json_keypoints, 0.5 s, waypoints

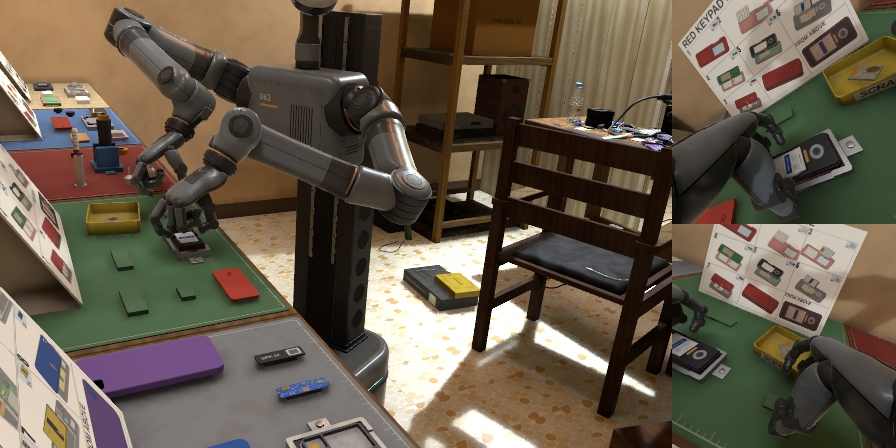R 502 -28 47, 11 32 -94, 88 -47 -6, 23, tips 17 20 107, 26 73 109, 6 44 75, -13 40 66. L 599 147 28, 1 0 -100, -96 29 -1, 30, tips 17 -15 108, 27 -78 109, 6 -44 72, -13 -40 64. Base. Camera 1321 948 450, -79 -52 -34, -56 82 6
{"right": {"points": [488.4, -66.4, 159.3, 483.3, -17.6, 47.7, 520.8, -37.6, 45.3], "thumb": [17.0, 19.5, 107.3], "index": [26.4, 73.5, 108.9], "middle": [5.6, 43.6, 74.8], "ring": [-13.1, 40.2, 66.3]}, "left": {"points": [598.0, 147.2, 148.3, 574.7, 154.4, 28.2, 622.5, 139.9, 28.5], "thumb": [16.5, -14.7, 107.8], "index": [26.8, -78.3, 109.3], "middle": [5.6, -43.9, 71.7], "ring": [-13.2, -40.4, 63.8]}, "base": [0.0, 0.0, 0.000]}

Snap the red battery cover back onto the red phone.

{"right": {"points": [488.4, -66.4, 159.2, 483.1, -17.6, 47.7, 520.9, -37.7, 45.3], "thumb": [17.1, 18.9, 107.4], "index": [26.1, 73.7, 108.9], "middle": [5.6, 43.7, 74.3], "ring": [-13.2, 40.2, 66.4]}, "left": {"points": [615.0, 197.7, 171.0, 591.7, 205.2, 50.8, 639.7, 190.2, 51.1], "thumb": [17.5, -14.5, 107.7], "index": [26.4, -78.7, 109.2], "middle": [5.6, -43.8, 74.3], "ring": [-13.2, -40.7, 66.3]}}
